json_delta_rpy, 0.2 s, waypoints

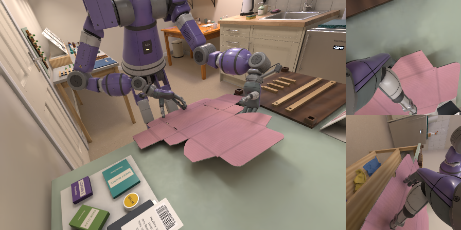R 324 -17 784, 73 2 -68, -3 100 0, 96, tips 15 -12 123, 22 106 124, 4 106 125, -13 107 122. L 614 153 856, 34 -92 -19, -6 -22 97, 96, tips 15 12 123, 21 -106 124, 4 -106 125, -13 -107 122. Base. Camera 1016 -284 1261, -78 29 -56, 43 89 -14

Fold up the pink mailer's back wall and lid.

{"right": {"position": {"x": 6.6, "y": 1.1, "z": 18.8}, "thumb": {"thumb_x": 0.0, "thumb_y": -0.1, "thumb_z": 0.0}, "index": {"index_x": 0.2, "index_y": -0.1, "index_z": 0.3}, "middle": {"middle_x": 0.0, "middle_y": 0.2, "middle_z": 0.0}, "ring": {"ring_x": 0.1, "ring_y": 0.0, "ring_z": 0.0}}, "left": {"position": {"x": -0.1, "y": 1.1, "z": 0.2}, "rotation": {"roll": -0.1, "pitch": 0.0, "yaw": 0.0}, "thumb": {"thumb_x": 0.0, "thumb_y": 0.1, "thumb_z": 0.0}, "index": {"index_x": -0.1, "index_y": 0.0, "index_z": 0.0}, "middle": {"middle_x": 0.0, "middle_y": -0.2, "middle_z": 0.0}, "ring": {"ring_x": 0.1, "ring_y": 0.5, "ring_z": 0.0}}, "base": {"forward": -0.1, "left": 0.0, "turn_left": 0.0}}
